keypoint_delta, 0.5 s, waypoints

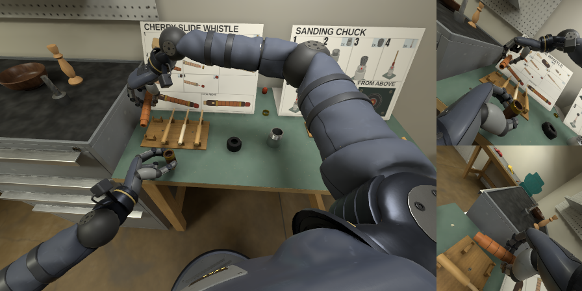R -233 367 466, -13 98 16, -99 -11 -10, 20, tips 16 29 124, 24 65 125, 7 64 125, -10 41 57, -22 41 52. L -142 425 283, 80 28 53, 55 0 -83, 24, tips 15 -27 125, 24 -66 125, 6 -67 125, -10 -43 56, -22 -42 51. Base. Camera 1335, 0 79 62, 100 0 0

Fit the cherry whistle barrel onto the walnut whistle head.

R524455481435476550467475540t500507499i500496499m500496499r499502499l500501499 L500500500492500512508500487t501492498i500504499m500504498r500501500l500500501 B500500500
